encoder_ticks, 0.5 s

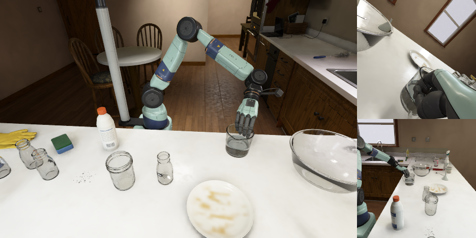R joints -12 33 -32 92 -41 67 109, 486 -268 64, -9 -28 -96, -28 -92 29, 0, tips 26 66 105, 19 78 126, 5 65 126, -12 67 121, -26 69 108. Camera 291 -930 554, -12 83 -55, 99 12 -3
1914,2419,1682,3091,1580,2811,3294,0,26,66,105,19,78,126,5,65,126,-12,67,121,-26,69,108

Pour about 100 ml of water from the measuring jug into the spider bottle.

1951,2344,1663,3070,1621,2870,3230,0,25,81,88,21,69,126,2,61,124,-13,68,122,-29,80,108
